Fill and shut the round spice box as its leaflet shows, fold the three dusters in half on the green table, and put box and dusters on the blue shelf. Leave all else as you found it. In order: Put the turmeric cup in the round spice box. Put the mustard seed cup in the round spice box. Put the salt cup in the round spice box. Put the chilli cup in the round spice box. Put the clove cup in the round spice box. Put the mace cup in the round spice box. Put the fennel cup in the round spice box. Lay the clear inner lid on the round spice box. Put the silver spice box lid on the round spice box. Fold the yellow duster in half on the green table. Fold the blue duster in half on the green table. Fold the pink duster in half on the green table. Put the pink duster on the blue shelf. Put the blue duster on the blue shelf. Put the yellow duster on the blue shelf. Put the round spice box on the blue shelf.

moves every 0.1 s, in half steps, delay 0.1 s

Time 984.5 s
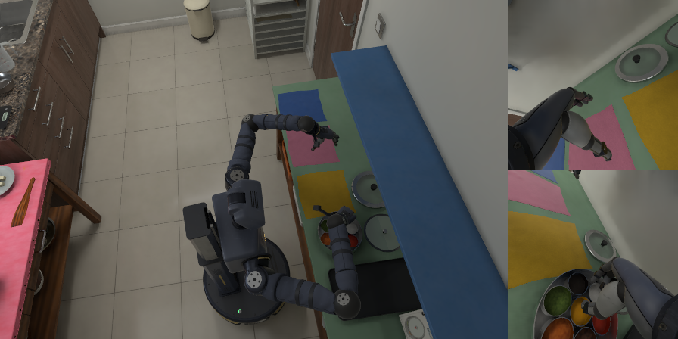C559 R580872398500600500566500575022t515519624i515570625m506543573r490540566l479540559e559810300 L565857490500600500403500477096t515512623i521394624m504394625r487393622l472396602e475841516

R592498492501514499500t500501500i500502500m500500501r500500501e508510512
R594500491500516497500
R593500490499516499500
R593502490500514500500
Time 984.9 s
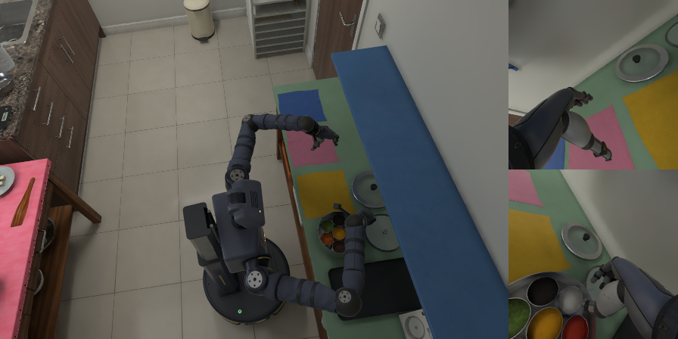C559 R601872396500600500574500567021t515521624i515572625m506543574r490540566l479540559e561813303 L565857490500600500403500477096t515512623i521394624m504394625r487393622l472396602e475841516

R592500492501514499500
R594500491500514497500e512512532
R590504492499514499500e512512537
R574522493501512499500e513522529
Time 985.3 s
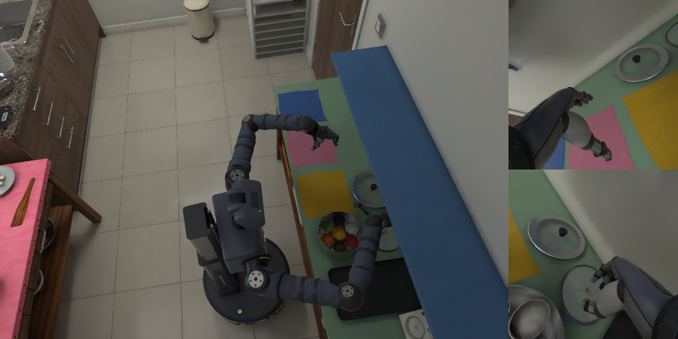C559 R621872394500600500581500559021t515521624i515572625m506543574r490540567l479540559e564816310 L565857490500600500403500477096t515512623i521394624m504394625r487393622l472396602e475841516

R554544494501508499500e513530523
R530554497
R510554499
R500542500
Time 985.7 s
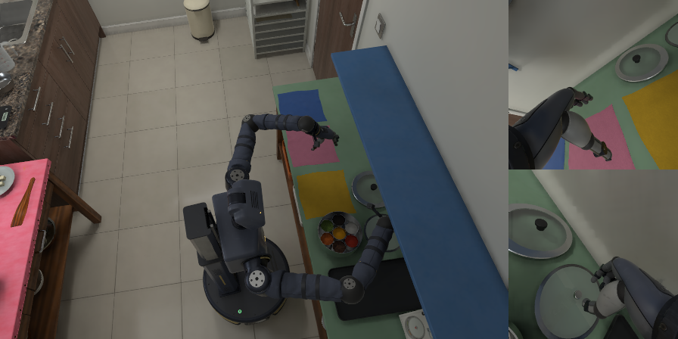C559 R631881393500600500583500555021t515521624i515572625m506543574r490540567l479540559e566823313 L565857490500600500403500477096t515512623i521394624m504394625r487393622l472396602e475842516

R499530499
R500516500
hold
hold
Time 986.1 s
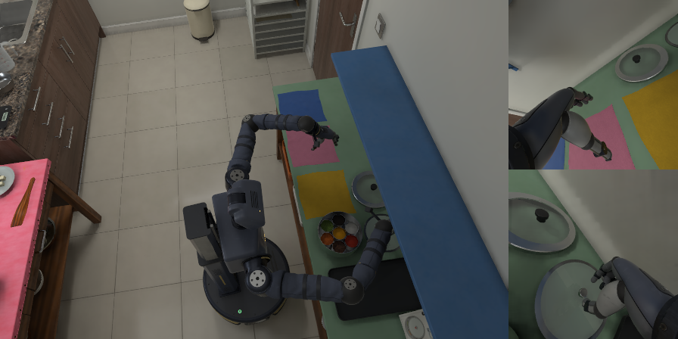C559 R631887393500600500583500555021t515521624i515572625m506543574r490540567l479540559e567825313 L565857490500600500403500477096t515512623i521394624m504394625r487393622l472396602e475842516

hold
R500500500
R500506500
R500510500
R500510500
R500510500
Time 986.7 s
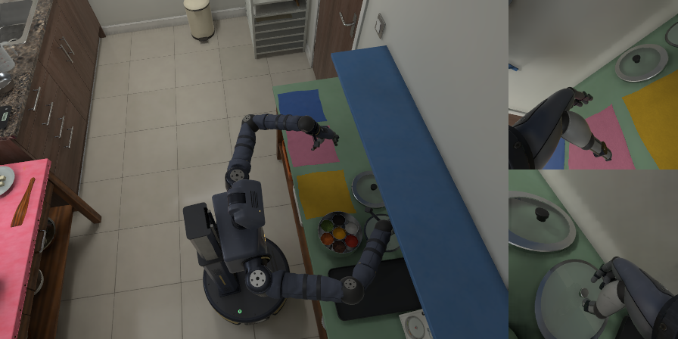C559 R631888393500600500583500555021t515521624i515572625m506543574r490540567l479540559e567825313 L565857490500600500403500477096t515512623i521394624m504394625r487393622l472396602e475842516

R500510500
R500510500
R500510500
R500510500
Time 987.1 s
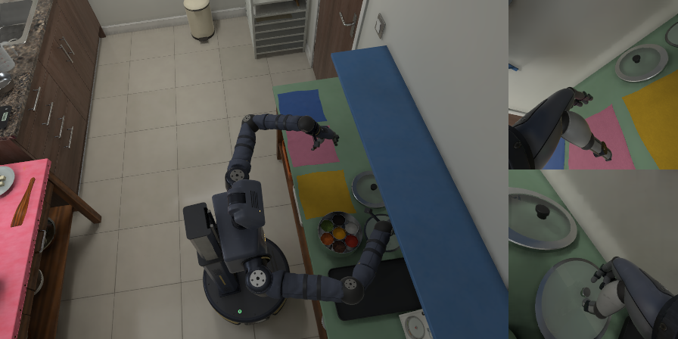C559 R631890393500600500583500555021t515521624i515572625m506543574r490540567l479540559e567827313 L565857490500600500403500477096t515512623i521394624m504394625r487393622l472396602e475842516

R500510500
R500510500
R500510500
R500510500
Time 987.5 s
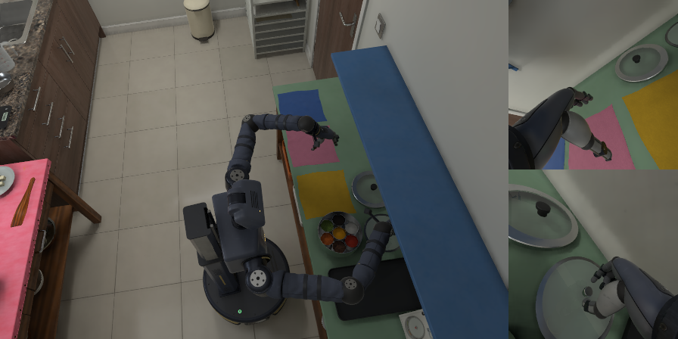C559 R631893393500600500583500555021t515521624i515572625m506543574r490540567l479540559e567828314 L565857490500600500403500477096t515512623i521394624m504394625r487393622l472396602e475842516

R500510500
R500510500e500498503
R500508500
R500506500
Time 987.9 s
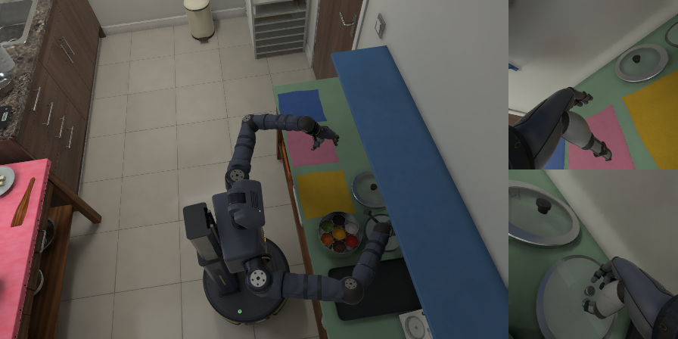C559 R631895393500600500583500555021t515521624i515572625m506543574r490540567l479540559e567828314 L565857490500600500403500477096t515512623i521394624m504394625r487393622l472396602e475841516

hold
hold
hold
Rt500504500i500496500
hold
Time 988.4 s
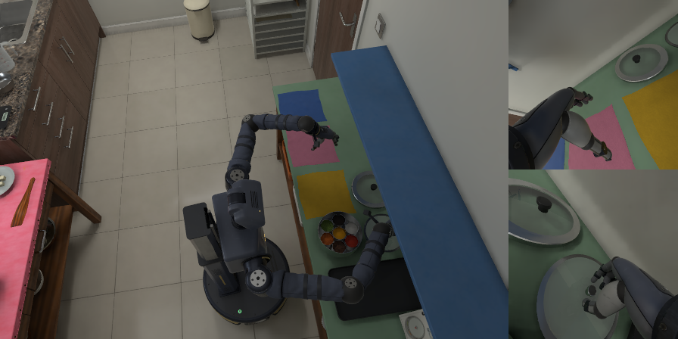C559 R631895393500600500583500555021t515522624i515572625m506543574r490540567l479540559e567828314 L565857490500600500403500477096t515512623i521394624m504394625r487393622l472396602e475841516

Rt500504500i500496500
Rt500503500i500495500
Rt500503500
Rt500503500i500495500
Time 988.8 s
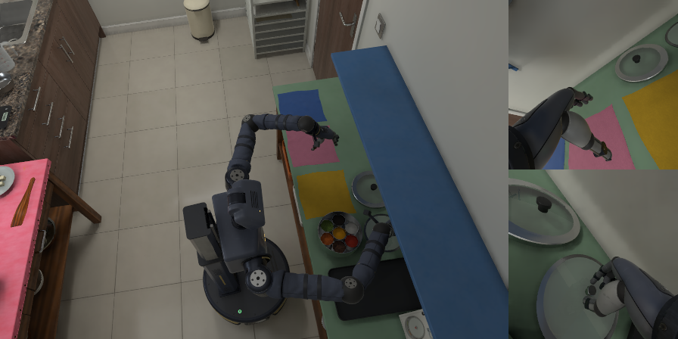C559 R631895393500600500583500555013t515526624i515567626m506543574r490540567l479540559e567828314 L565857490500600500403500477096t515512623i521394624m504394625r487393622l472396602e475841516

Rt500503500i500495500
Rt500499500i500495500
Ri500494500
Ri501494500
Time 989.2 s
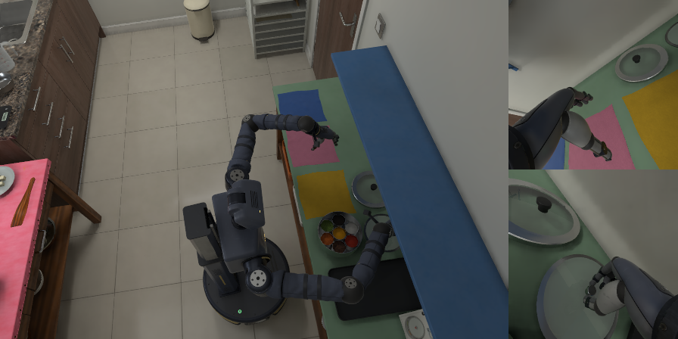C559 R631895393500600500583500555011t515526624i515562626m506543574r490540567l479540559e567828314 L565857490500600500403500477096t515512623i521394624m504394625r487393622l472396602e475841516

Ri501493499
Rt500508499i501491497m500500499r500500499
Rt501517496i502485494m500500497r500500497l500500498
Rt502524493i504479491
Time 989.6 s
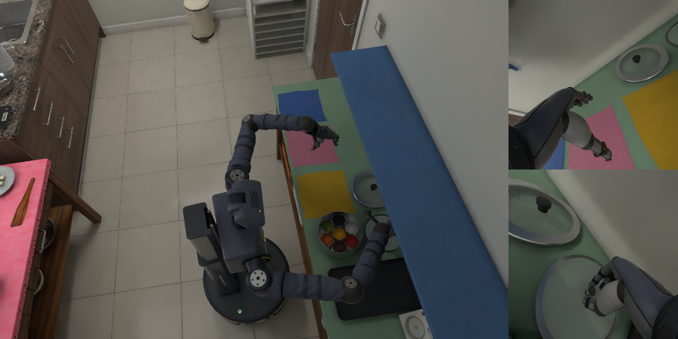C559 R631895393500600500583500555008t515527624i516558625m506543573r490540565l479540559e567828314 L565857490500600500403500477096t515512623i521394624m504394625r487393622l472396602e475841516

Rm500500497r500500497l501500497
Rt502523492i503478490m500500497r500500497
R499500501m500500497r500500497l501500498
Rm500500497r500500497l500500498
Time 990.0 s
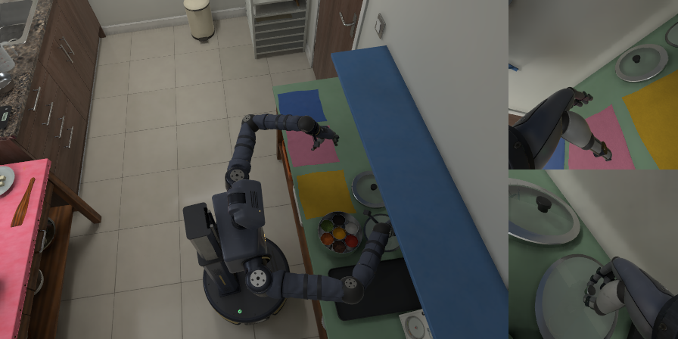C559 R631895393500600500583500555007t514528624i516557625m506543569r490540562l479540556e567828314 L565857490500600500403500477096t515512623i521394624m504394625r487393622l472396602e475841516

hold
R501496499t504523492i504479491m500500497r500500497l500500498
R500488500
R500478500m500500497r500501498l500501498
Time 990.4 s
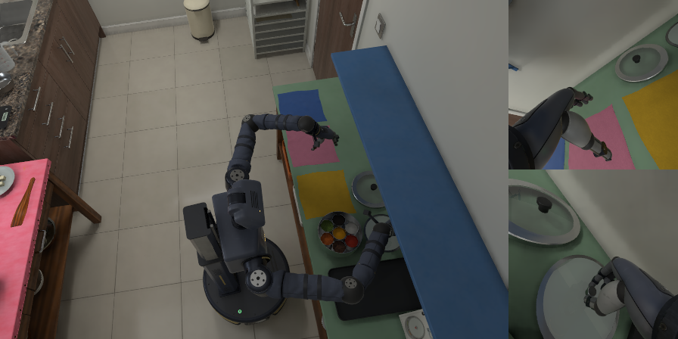C559 R631894393500600500583500555007t515528624i516557625m506543566r490540559l479540553e567828314 L565857490500600500403500477096t515512623i521394624m504394625r487393622l472396602e475841516

R500468500
R500458500
R500450500i504479491m500501498r499501499l500501499
R499442501
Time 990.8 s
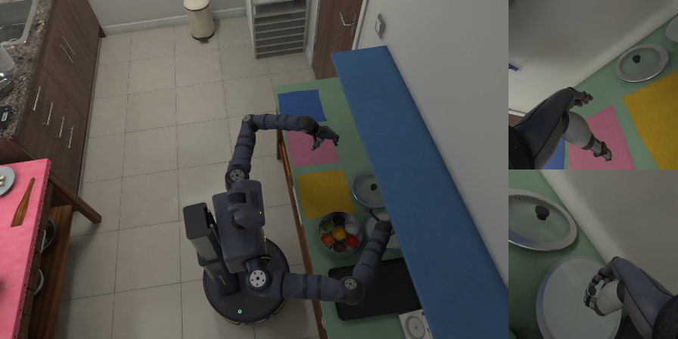C559 R631886393500600500583500555007t515529624i516557625m506544564r490541557l479541552e567825313 L565857490500600500403500477096t515512623i521394624m504394625r487393622l472396602e475841516

R499438499e494470500
R490440498m500501500r500501499e492464497
R475446499
R460462498
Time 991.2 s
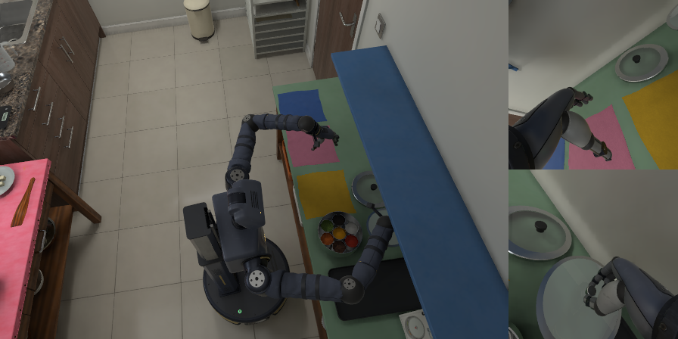C559 R628874393500600500583500555008t515529624i516557625m507545563r490542556l478542551e565818312 L565857490500600500403500477096t515512623i521394624m504394625r487393622l472396602e475841516

R448478496
R438492497
R435498496
R435500496e487480477
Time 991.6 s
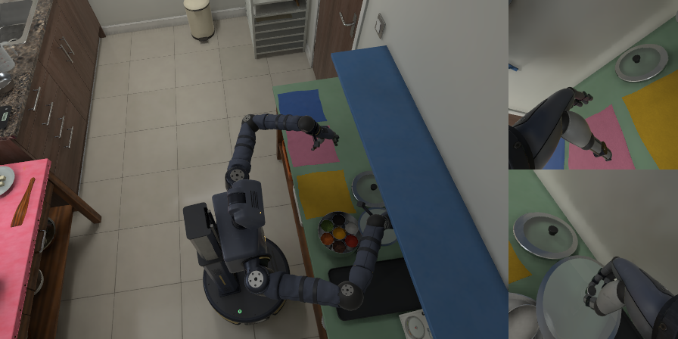C559 R616871392501600500583499555008t515529624i516557625m507545563r490542556l478542551e562814305 L565857490500600500403500477096t515512623i521394624m504394625r487393622l472396602e475841516

R437500495499500501500e486478478
R436500498e487482482
R436500498e488486481
R437500495e490488482
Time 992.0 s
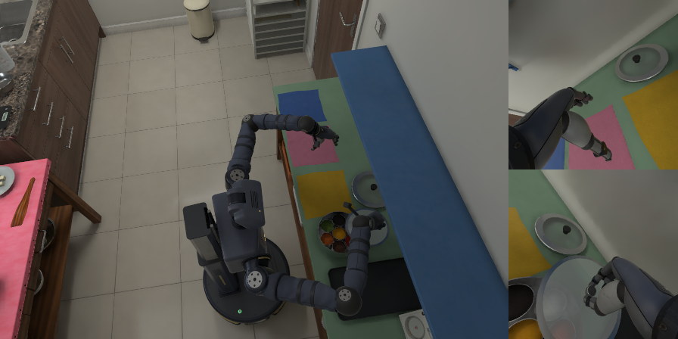C559 R602871392500600500584500555008t515529624i516557625m507545563r490542556l478542551e559810301 L565857490500600500403500477096t515512623i521394624m504394625r487393622l472396602e475841516

R437498495e489486485
R435500496e489488488
R436500498e491488490
R439498498e492488491
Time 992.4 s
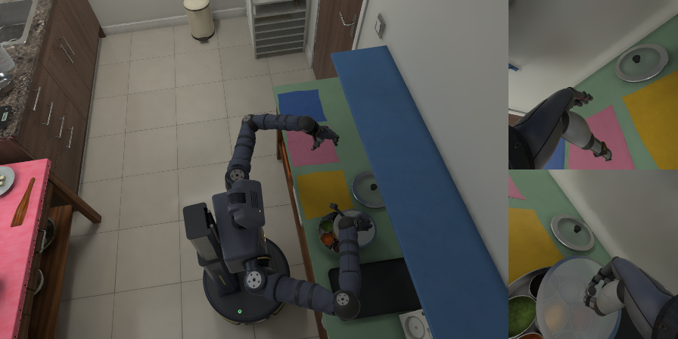C559 R588871391500600500584500555008t515529624i516557625m507545563r490542556l478542551e557807298 L565857490500600500403500477096t515512623i521394624m504394625r487393622l472396602e475841516

R444498497e492488494
R451504496e495492497
R463514498
R479518500
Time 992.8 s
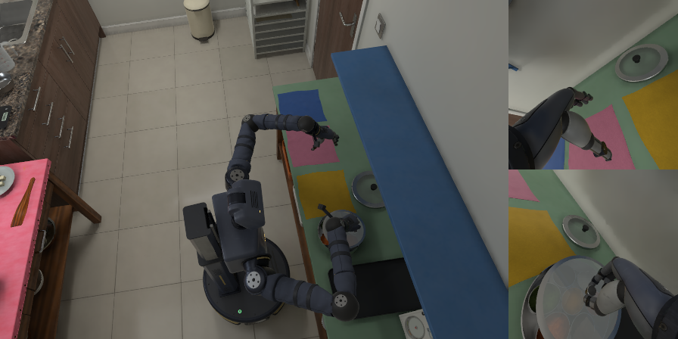C559 R578872390501600500584499555008t515529624i516557625m507545563r490542556l478542551e556806297 L565856490500600500403500477096t515512623i521394624m504394625r487393622l472396602e475841516

R489520499
R497514500
hold
hold
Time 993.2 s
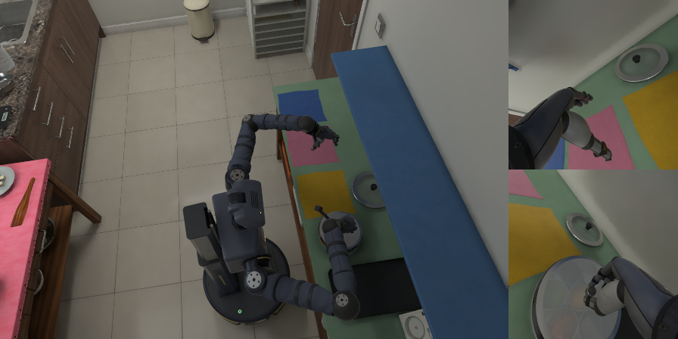C559 R576875390500600500583500555008t515529624i516557625m507545563r490542556l478542551e557807298 L565857490500600500403500477096t515512623i521394624m504394625r487393622l472396602e475841516

hold
R500500497506500500500
R500504494511500501500t504523492i503480491r500501499
R499508493513500499500
R499508496
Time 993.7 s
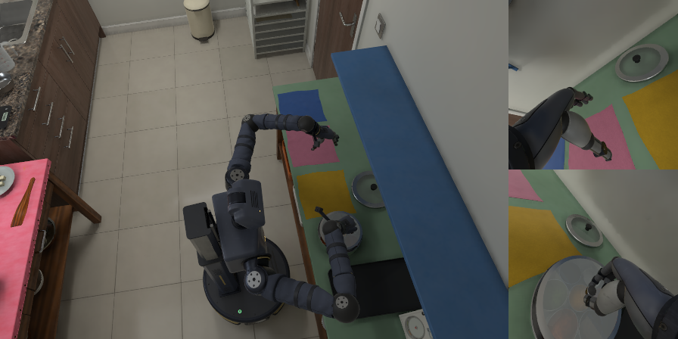C559 R577876390500600505583497555008t516529624i516558625m507545563r490542556l478542551e556810294 L565857490500600500403500477096t515512623i521394624m504394625r487393622l472396602e475841516

R499508501
R499508501
R500508500
R501508499
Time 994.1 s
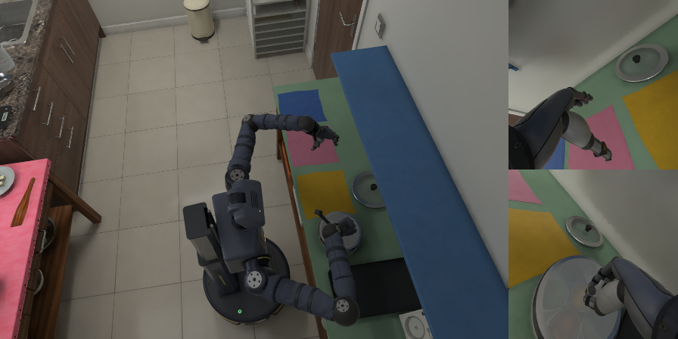C559 R576878390500600507583496555008t516529624i516558625m507545563r490543556l478542551e557811294 L565857490500600500403500477096t515512623i521394624m504394625r487393622l472396602e475841516

R500508500
R499510501
R497510500
R500508500
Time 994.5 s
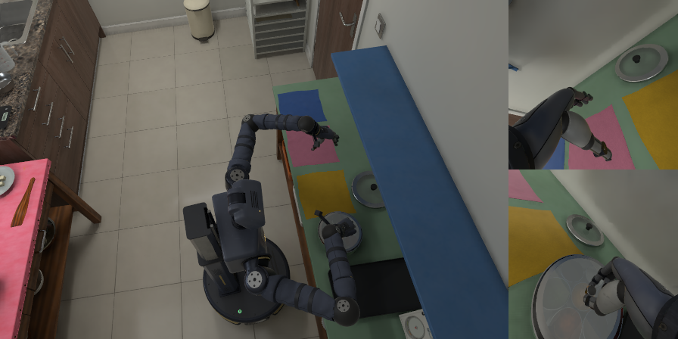C559 R576880390500600507584496555008t516529624i516558625m507545563r490543556l478542551e557812294 L565857490500600500403500477096t515512623i521394624m504394625r487393622l472396602e475841516

R501508499
R500508500
R500508500
R500508500
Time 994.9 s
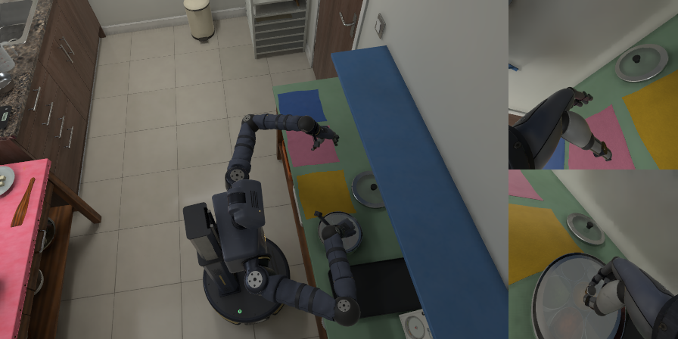C559 R576882390500600507583496555008t516529624i516558625m507545563r490543556l478542551e558813294 L565857490500600500403500477096t515512623i521394624m504394625r487393622l472396602e475841516

R500506500
R499506499e500496503
R499506499
R500504500
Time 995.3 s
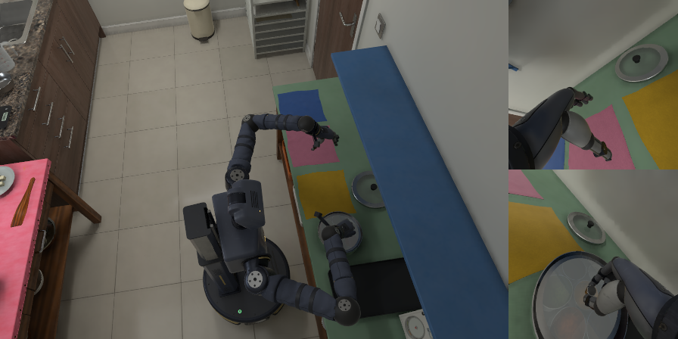C559 R576884390500600507584496555008t516529624i516558625m507545563r490543556l478542551e558813295 L565856490500600500403500477096t515512623i521394624m504394625r487393622l472396602e475841516

R500504500
R500504500
R500504500
R500500500500500500500
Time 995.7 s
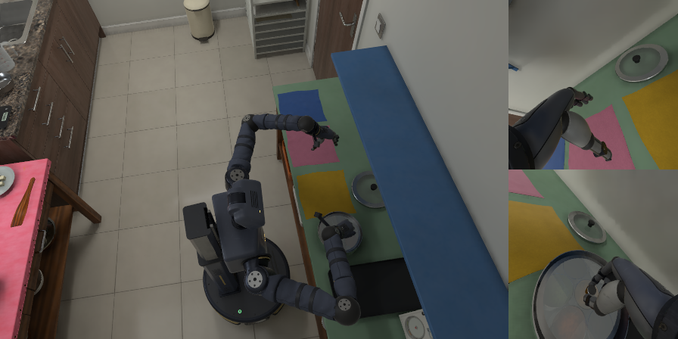C559 R576884390500600507583496555007t516530624i516559625m507545563r490543556l478542551e558813295 L565857490500600500403500477096t515512623i521394624m504394625r487393622l472396602e475841516

hold
Rt502522493
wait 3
Rt501521493i503480492
Rt500510497i501490497
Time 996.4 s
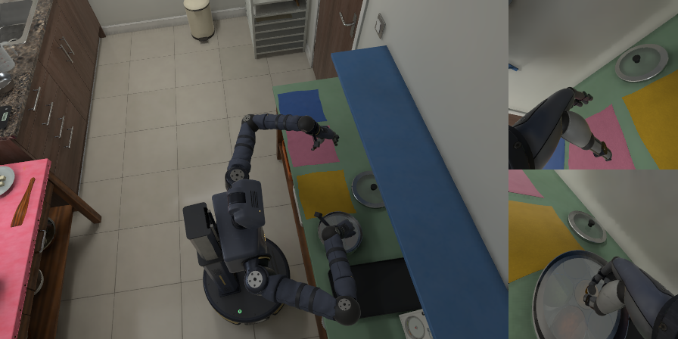C559 R576884390499600506583497555007t516530624i516559625m507545563r490543556l478542551e558813295 L565857490500600500403500477096t515512623i521394624m504394625r487393622l472396602e475841516

Rt501500500i501500500
Rt500498500i500502500
Rt500497500i500503500
Rt500497500i499503500
hold
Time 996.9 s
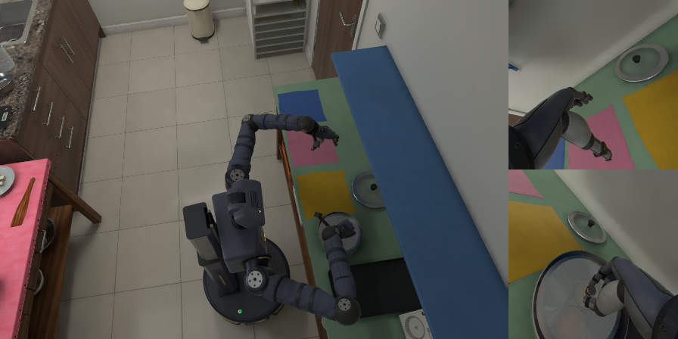C559 R576884390500600507583497555012t516527624i516562626m507545563r490543556l478542551e558813295 L565857490500600500403500477096t515512623i521394624m504394625r487393622l472396602e475841516

Rt501497500
hold
hold
Ri500500499
Rt500499500
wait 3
Li501500500r500511501l500502501
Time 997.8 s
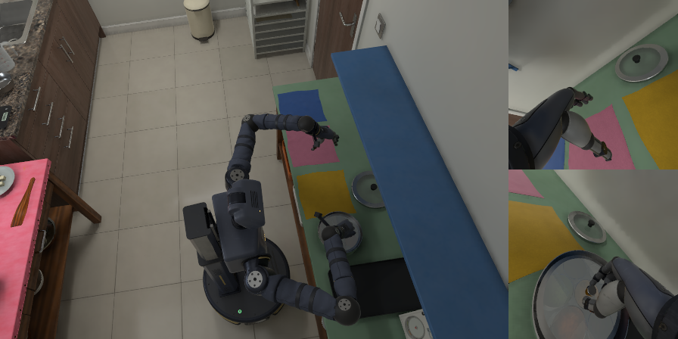C559 R576884390500600507583497555015t517525623i515563625m507545563r490543556l478542551e558813295 L565857490500600500403500477096t515512623i521394624m504394625r487393622l472396602e475841516

Rt499499501 Li502500500m501500500r500542494l502524507
Li502500500m502500500r502563467l506554496
Lr503549448l507560468
Lr502522458l505537455
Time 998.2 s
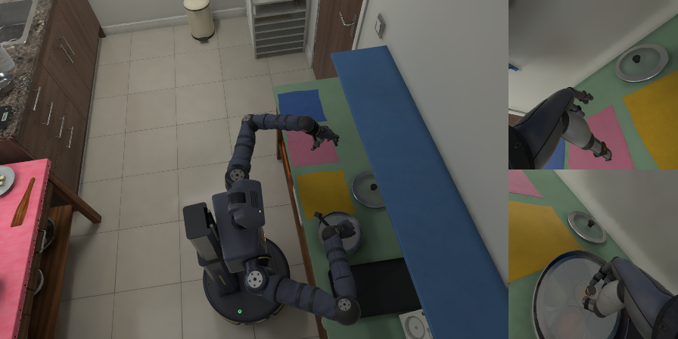C559 R576884390500600507583497555014t516525624i515563625m507545563r490543556l478542551e558813295 L565857490500600500403500477096t515512623i523395624m505394625r489451601l476439605e475841516

Lr501503481l501510466
Rt499499500 Ll500500486
Lt500499500i501502501m500501500r500499495l500499494
R500496500 L506500495t500491501i501512501m500509500
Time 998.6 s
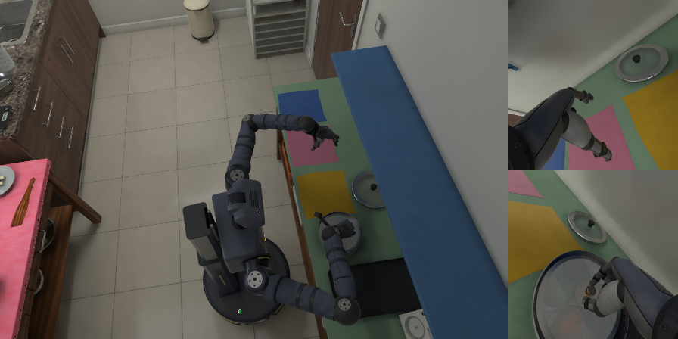C559 R576884390500600507583497555014t516525624i515563625m507545563r490543556l478542551e558813295 L565857490500600500403500477096t515512623i523394624m506394625r490460570l478462562e475841516

R500484500t499499499 L515502489500502500500t500489501i500514501m500512500
R500470500t500501500i500503501m500500502r500499502l500499501 L525506483500506500500t500486501i500511500m500512500
R500458500t500503500m500498506r500498506l501497503 L535508476500508500500t500488500i500510500m500512500
R502448493m500499504r500499504l500498505 L547510469500508500500t500487500i500511500m500512500
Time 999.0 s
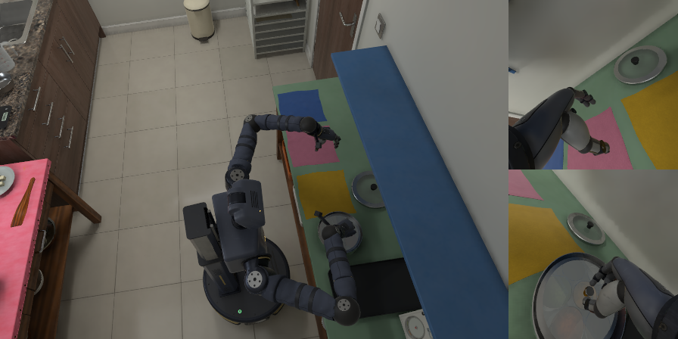C559 R576879390500600507583497555015t516525624i515565625m507545564r490542557l478541552e557811294 L569857487500600500402500479075t515498624i524409626m506407625r490460566l479461560e480842515

R504438483500498500500m500498505l500499503 L557512462500510500500t500494500i500510500m500512500
R506446465499494499500m500498504r500499505l500500502e470482457 L563512460500512500500t500495500i500504500m500505500
R510464445499490499500t499500501m500499504r500499505l501500502e464496441 L565512458500512500500t500496500i500502500m500504500
R512482433497488500500r500499505 L563512457501510499500
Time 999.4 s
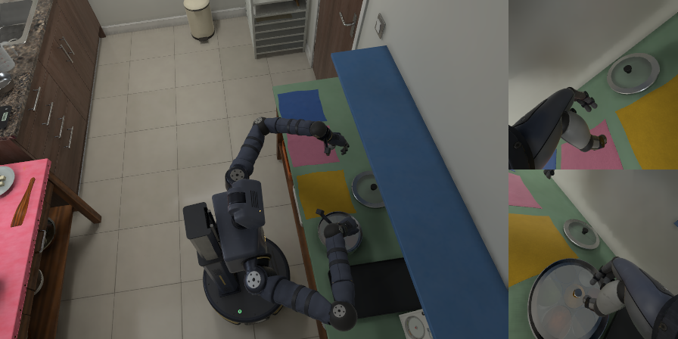C559 R577868384501600506582496557012t516527624i515566626m507542571r490540563l478539556e551808285 L582860479499600500401499487054t515489624i524420626m506419625r490460566l479461560e494843510

R514488429497488500500m500501502r500500502l500500502 L563512457501510499500t500499500i500502500
R514490429497490500500l500500502 L565514458500512497500t500493499i500505499m500504499r500500498l500500498
R514492429497490500500m500501502 L565514458499512499500t500497500i500502500m500502500r500500499l501500500
R512492430497488500500l500500501 L563512460500512500500t499500500i500499500m501499500
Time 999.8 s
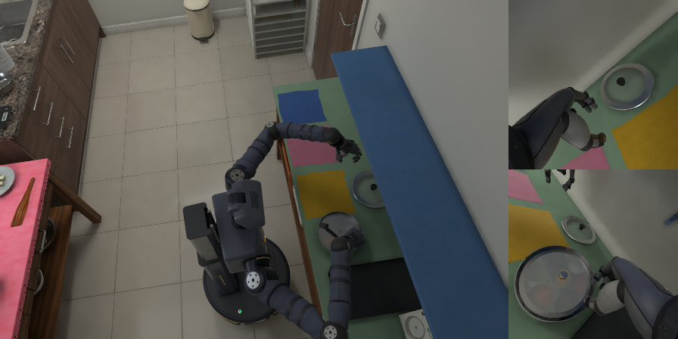C559 R580865369501600504577497564013t515527625i515566626m507543573r490540566l479539558e542814270 L596863470500600500400500496045t515483624i524424625m506423625r490460565l478461559e507845503

R514490429497488500500e457526452 L565512458501512499500t500503500r500500501l500500501
R514490429496490501500e457524455 L563512457500510497500t500502500
R514492429497490500500e458528459 L562512458500510497500
R512492436497490500500 L563512460500512500500
